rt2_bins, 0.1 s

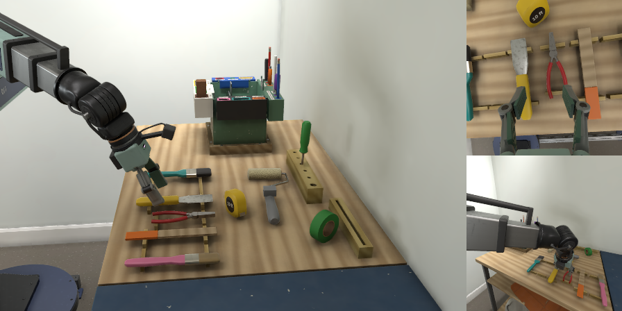R 563 -382 75, 43 5 -90, -7 -99 -8, 60. Base. Camera 644 -1292 560, 8 91 -41, 100 -9 0

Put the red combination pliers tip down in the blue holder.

0 129 125 124 126 126 131 95 128 128 128
